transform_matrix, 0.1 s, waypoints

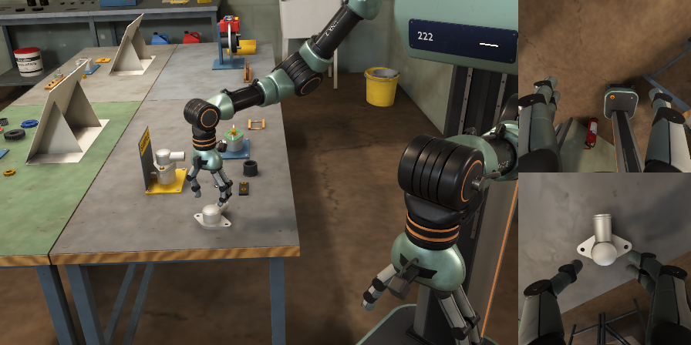R 443 -481 87, 0 0 -100, -27 96 0, 63, tips 0 -41 146, 12 39 146, -12 40 147. L 656 237 258, 0 0 -100, 0 -100 0, 126, tips 0 75 145, 12 -74 147, -12 -74 147. Base. Camera 1124 444 745, -61 -65 -46, -72 70 -4
right matrix: -0.964 -0.266 0.000 0.443 -0.266 0.964 0.003 -0.481 -0.001 0.003 -1.000 0.087; gripper: 0.063; thumb: 0.000 -0.041 0.146; index: 0.012 0.039 0.146; middle: -0.012 0.040 0.147
left matrix: 1.000 0.000 -0.002 0.656 0.000 -1.000 0.002 0.237 -0.002 -0.002 -1.000 0.258; gripper: 0.126; thumb: 0.000 0.075 0.145; index: 0.012 -0.074 0.147; middle: -0.012 -0.074 0.147
base: 0.000 0.000 0.000

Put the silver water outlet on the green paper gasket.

right matrix: -0.966 -0.257 0.003 0.445 -0.257 0.966 0.002 -0.482 -0.003 0.001 -1.000 0.059; thumb: 0.000 -0.040 0.146; index: 0.012 0.040 0.147
left matrix: 1.000 0.000 -0.001 0.656 0.000 -1.000 0.001 0.238 -0.001 -0.001 -1.000 0.258
